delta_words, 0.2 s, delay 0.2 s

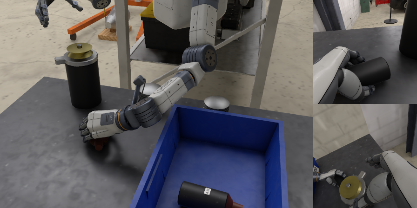R -294 342 1034, 56 59 -58, -77 10 -63, 96, tips 15 -12 123, 21 106 124, 4 106 125, -13 107 122, -28 104 102. L -166 607 780, -22 83 51, 97 20 10, 42, tips 15 -20 124, 21 -79 125, 4 -74 125, -12 -71 122, -27 -84 110. Camera 627, 0 55 83, 100 0 0

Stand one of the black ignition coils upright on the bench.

R right 0 L left 10 up 29 near 12 tipnear 4 tipleft 5 close 15t505458484i499528493m501516495r500509498l500501500
